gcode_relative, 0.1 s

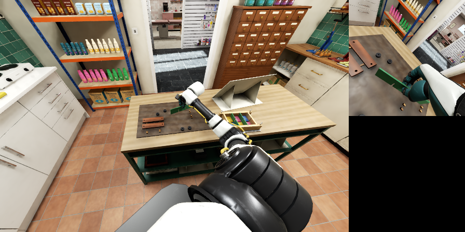R 496 -505 142, 0 0 -100, 97 -25 0, 0, tips 15 40 124, 23 54 125, 6 54 125, -10 43 56, -22 42 51. Base. Head -40 46. Camera 54 -58 693, 53 -45 -72, -64 -77 0

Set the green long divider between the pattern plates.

G91 G1 X0.9 Y0.9 Z0.0 A-0.1 B0.1 C0.0 S0.0
M100 (base) -1.8 -4.9 -0.6
